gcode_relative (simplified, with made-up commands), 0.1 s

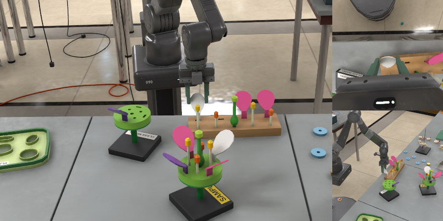R 527 75 84, 0 0 -100, 9 100 0, 46. Camera 1963 -106 878, -87 5 -50, 9 99 -6

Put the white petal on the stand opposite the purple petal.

G91 G1 X-0.8 Y0.1 Z4.9 A-0.4 B0.0 C0.0 S43.5
